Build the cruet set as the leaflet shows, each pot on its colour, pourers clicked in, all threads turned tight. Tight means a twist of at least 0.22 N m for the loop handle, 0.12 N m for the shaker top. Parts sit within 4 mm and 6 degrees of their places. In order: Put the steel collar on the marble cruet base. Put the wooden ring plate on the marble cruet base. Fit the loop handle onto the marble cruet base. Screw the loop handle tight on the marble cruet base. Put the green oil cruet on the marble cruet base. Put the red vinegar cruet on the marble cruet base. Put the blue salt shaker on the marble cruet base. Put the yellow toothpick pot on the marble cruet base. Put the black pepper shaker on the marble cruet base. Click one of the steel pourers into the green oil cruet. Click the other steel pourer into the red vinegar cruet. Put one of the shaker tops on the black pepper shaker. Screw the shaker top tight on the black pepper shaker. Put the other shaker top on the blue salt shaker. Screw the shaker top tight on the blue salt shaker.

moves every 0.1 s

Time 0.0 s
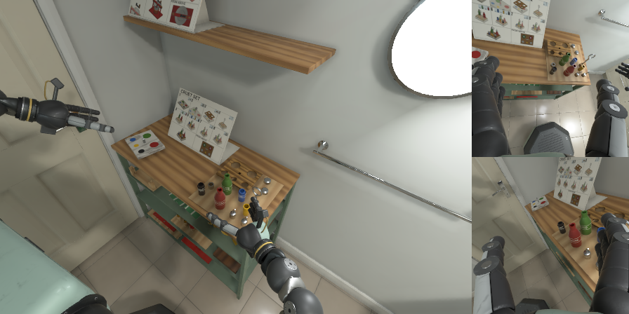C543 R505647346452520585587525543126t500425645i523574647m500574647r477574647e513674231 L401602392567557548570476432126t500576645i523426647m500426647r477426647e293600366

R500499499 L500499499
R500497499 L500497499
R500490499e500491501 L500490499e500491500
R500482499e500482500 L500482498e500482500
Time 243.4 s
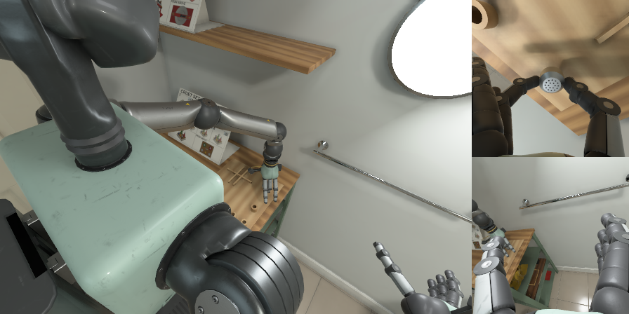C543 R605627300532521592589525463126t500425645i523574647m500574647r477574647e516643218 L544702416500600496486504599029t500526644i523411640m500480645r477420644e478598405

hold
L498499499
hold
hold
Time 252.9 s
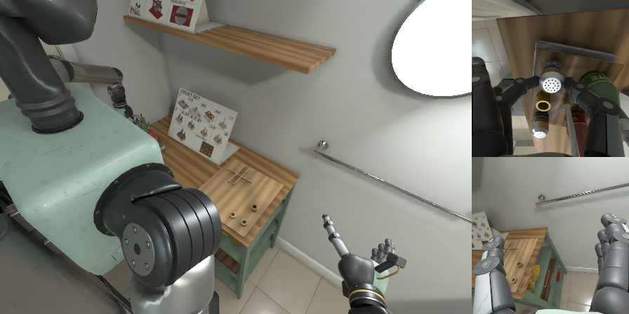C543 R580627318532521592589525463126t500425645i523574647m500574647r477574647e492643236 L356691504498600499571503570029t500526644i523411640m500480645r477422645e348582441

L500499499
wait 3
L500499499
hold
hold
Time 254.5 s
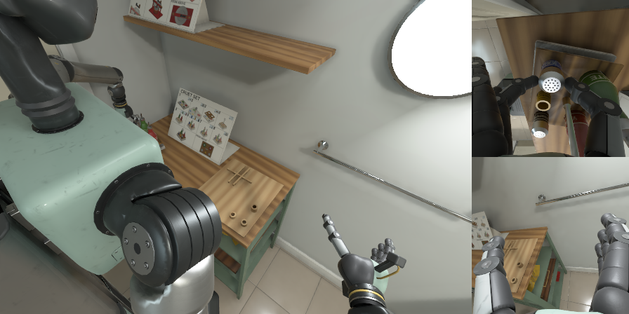C543 R580627318532521592589525463126t500425645i523574647m500574647r477574647e492643236 L356691504497600498571503570034t500528644i523411640m500477645r477422645e349582441

Lt500503500
hold
Lt500501500i500497498m500498501r500493497
L500494498t500496500i500486489m500501501r500475484
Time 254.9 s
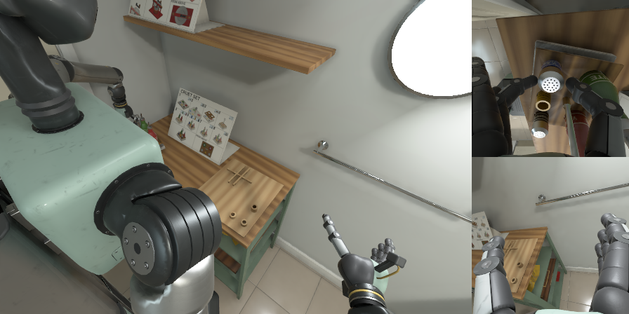C543 R580627318532521592589525463126t500425645i523574647m500574647r477574647e492643236 L356690504497600498571503570038t500531644i523410639m500475646r477419644e349582441

L499486498t500493500m500505501
L499482496500498500500t500490501m500509501
L500483494500496500500t500489500m500511500
L502486492500488500500t500489500m500505500
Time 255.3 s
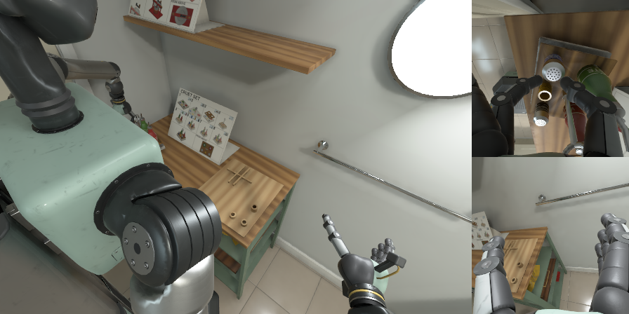C543 R580627318532521592589525463126t500425645i523574647m500574647r477574647e492643236 L356684503497600499567503574020t500521645i523398629m500483647r477398630e345580439

L504489490500477500500t500495500m500505500
L506492492501468499500t500495500m500503500
L506494494501462499500t500498499m500505498
L503495498501460499500t500491497i500502502m500514494r500502502
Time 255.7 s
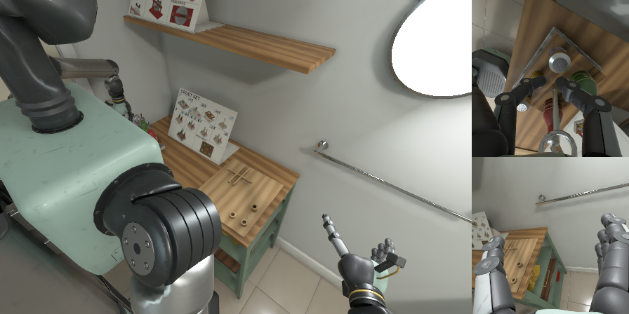C543 R580627318532521592589525463126t500425645i523574647m500574647r477574647e492643236 L359681500499600499523501597010t500516644i523397629m500488646r477397629e341579437

L497495502501459500500t500498500i500500499m500501500r500500499
L494497504500460500500t500496499i500501501m500505499r500501501
L494500505500461499500t500502501i500499499m500494503r500499499
L496502505501469500500t500502501i500497497r500497497
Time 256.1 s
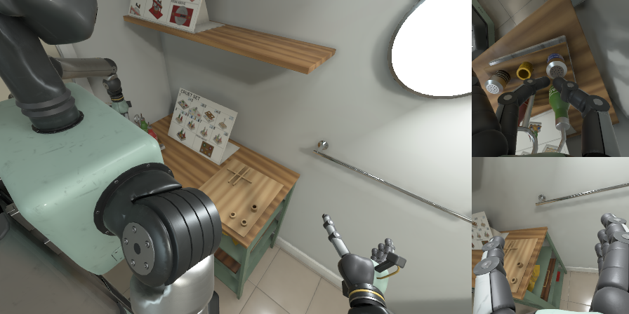C543 R580627318532521592589525463126t500425645i523574647m500574647r477574647e492643236 L356681503500600499466501594004t500513644i523399631m500491645r477399631e342580437

L499503504501478500500i500498498r500498498
L501502503501488500500i500498498r500498498
L501500501500495500500i500497497r500497497
L500499499500499500500
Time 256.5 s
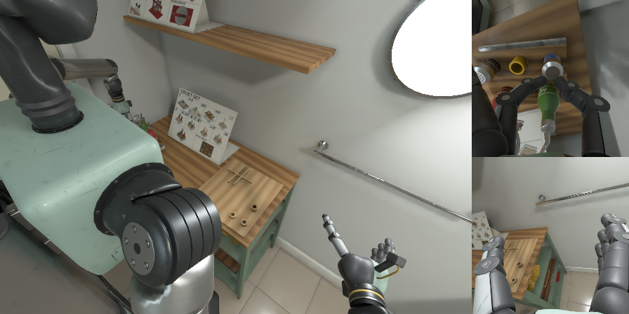C543 R580627318532521592589525463126t500425645i523574647m500574647r477574647e492643236 L357682504500600500451500587008t500514645i523400631m500488646r477400631e343581438

hold
hold
L499503499
L499509500
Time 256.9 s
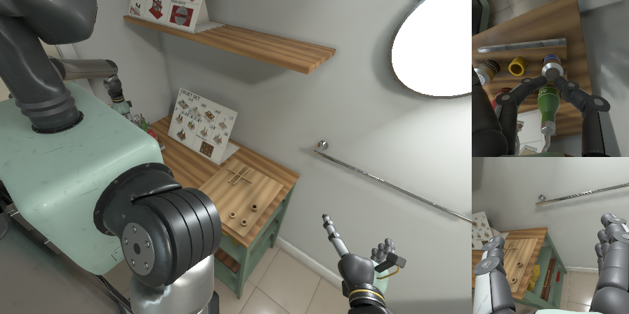C543 R580627318532521592589525463126t500425645i523574647m500574647r477574647e492643236 L356683504500600500451500587008t500514645i523400631m500488646r477400631e343581438

L500512500
L501512499
L500508499501515500500
L499505498500537500500e503497502
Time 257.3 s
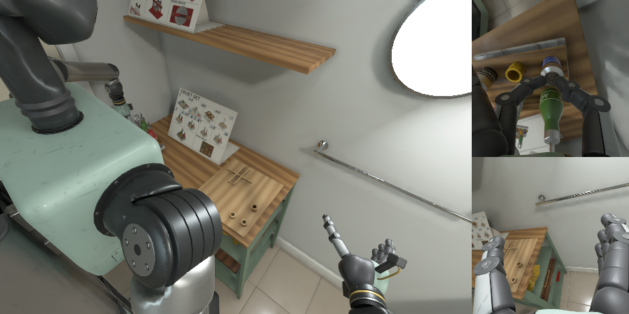C543 R580627318532521592589525463126t500425645i523574647m500574647r477574647e492642236 L356686504500600501465499594009t500515644i523400631m500487646r477400631e344582439

L498505499500551500500t500498499i500498498m500503499r500498498
L499505499500555500500t500495498i500501500m500508497r500501500
L498505499500556501500i500502502r500503502
L499505499499557501500t500495499i500502502r500502502
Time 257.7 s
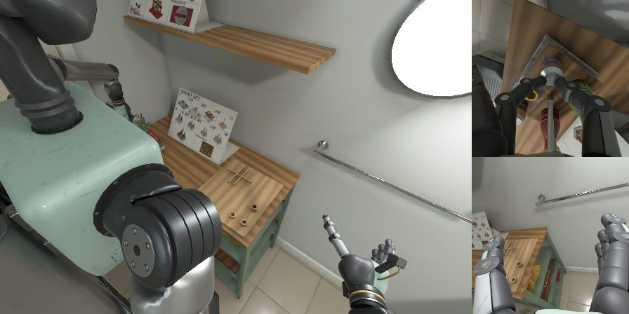C543 R580627318532521592589525463126t500425645i523574647m500574647r477574647e492643236 L356686504500600501545499590010t500515644i523403634m500487646r477404635e345581439

L499505500499557500500
L499505500500555500500
L499502500500542500500
L499498499499519500500
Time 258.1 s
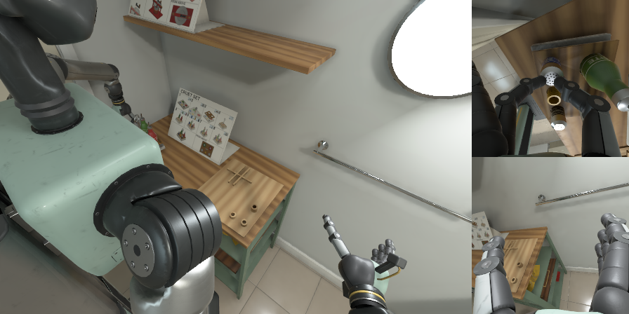C543 R580627318532521592589525463126t500425645i523574647m500574647r477574647e492643236 L356686505500600500591500542009t500514644i523403634m500487646r477403634e345580439

L499496499499491500500
L500497498500464500500
L500498497501449500500t500502501i500496496m500496502r500496496
L501498497500445500500e500499500
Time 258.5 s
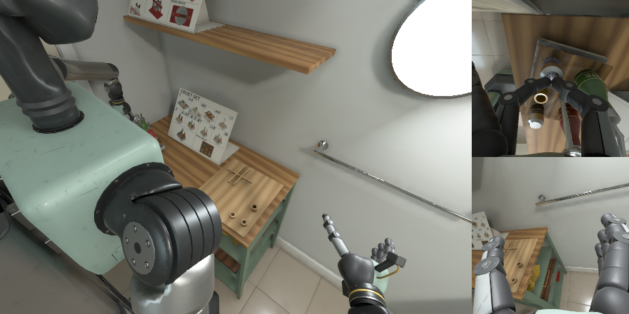C543 R580627318532521592589525463126t500425645i523574647m500574647r477574647e492643236 L356686504500600500556500583002t500511644i523402633m500492645r477402634e344580439

L501498498500445500500i500495495
L502499499500444500500m500497501
L501500498500444500500
L501499499500446500500
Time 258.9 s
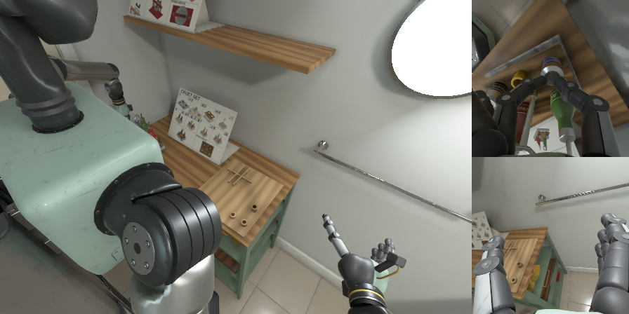C543 R580627318532521592589525463126t500425645i523574647m500574647r477574647e492643236 L356686504500600500476500597008t500513645i523398629m500488646r477403634e344581439

L500501499500460500500
L500505499500482500500
L500506499500510500500
L499506498500536500500
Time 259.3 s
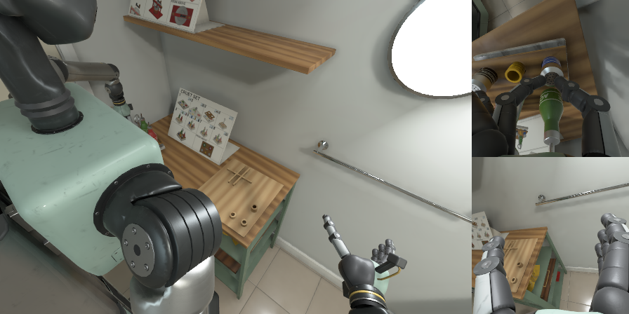C543 R580627318532521592589525463126t500425645i523574647m500574647r477574647e492642236 L356686504499600501465499594010t500514645i523398629m500487646r477403634e345582439

L499505499500551500500
L498505499499556500500
L498505499499557500500e504496504
L499505499499557500500
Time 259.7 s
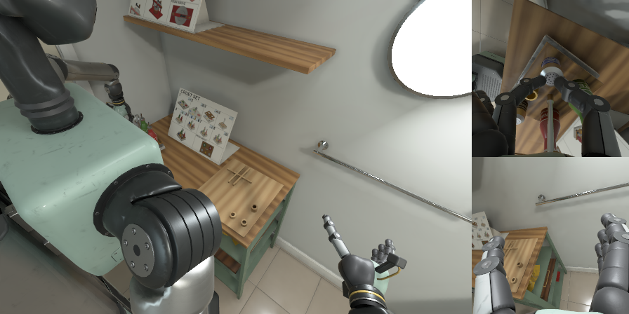C543 R580627318532521592589525463126t500425645i523574647m500574647r477574647e492643236 L356686504500600501544499590010t500514645i523398629m500487646r477403634e345581439

L499505499500557501500t500500501
L498505500500557501500m500502501
L498503499500542500500
L499498499499520500500
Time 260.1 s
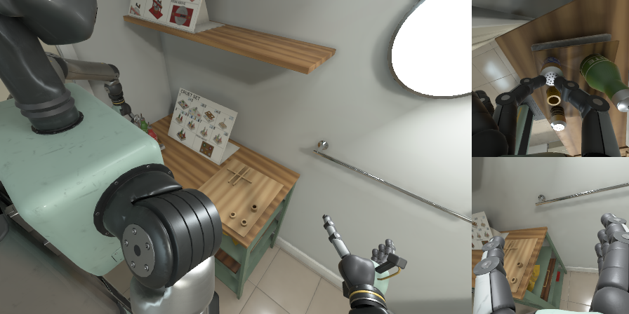C543 R580627318532521592589525463126t500425645i523574647m500574647r477574647e492643236 L356686504500600501590500543009t500514645i523398629m500487647r477403634e345579439

L499497499499492500500r500496496
L500498498500465500500
L500498497500449500500
L501498497500445500500m500500499
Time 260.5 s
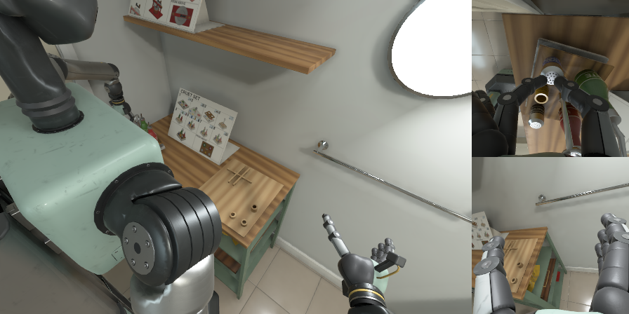C543 R580627318532521592589525463126t500425645i523574647m500574647r477574647e492643236 L356686504500600500556500583008t500514645i523398629m500488647r477404635e345580439

L501499498500444500500
L501499499500445500500
L501499499500445500500m500499500
L501499499500445500500e501500500
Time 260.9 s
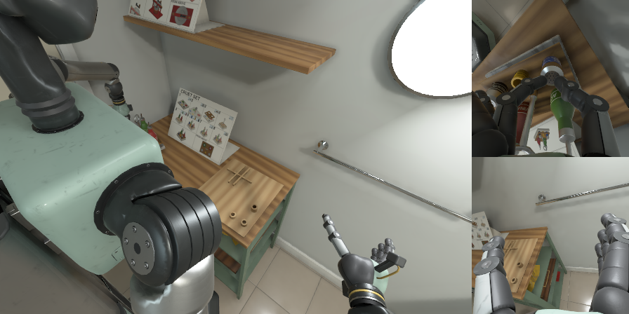C543 R580627318532521592589525463126t500425645i523574647m500574647r477574647e492643236 L356686504500600500476500597009t500514645i523398629m500488646r477404635e345581439

L500499499500460500500
L501498499501481500500
hold
L500499499
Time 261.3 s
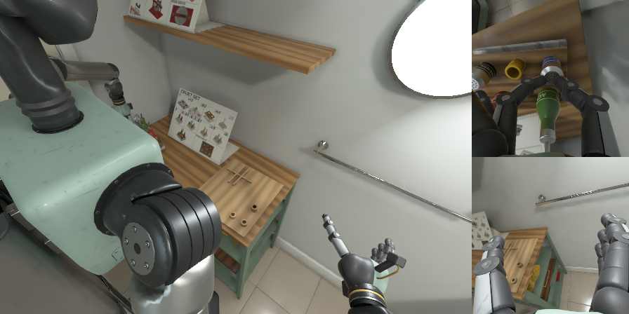C543 R580627318532521592589525463126t500425645i523574647m500574647r477574647e492643236 L356686504500600500451499587009t500514645i523398629m500488646r477404635e344581439

hold
L500502499
L500506499
L500506499500514500500t500500499
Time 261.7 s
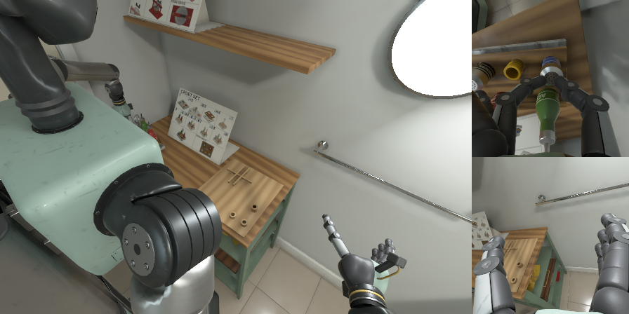C543 R580627318532521592589525463126t500425645i523574647m500574647r477574647e492643236 L356686504500600501454499589009t500514645i523398629m500487646r477404635e345581439

L499506498499537500500
L498506499499551500500
L498506500500556500500
L498505499500556500500
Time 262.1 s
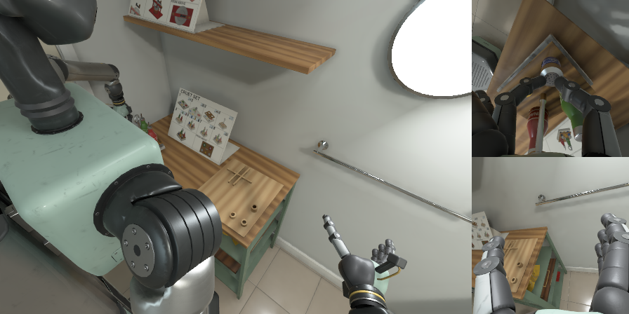C543 R580627318532521592589525463126t500425645i523574647m500574647r477574647e492643236 L356687504500600501525499597010t500515644i523398629m500487646r477404635e345581439

L498505499500556501500m500501501
L499505500500556501500t500499501e504496504
L499505500499555500500
L499502500499542500500
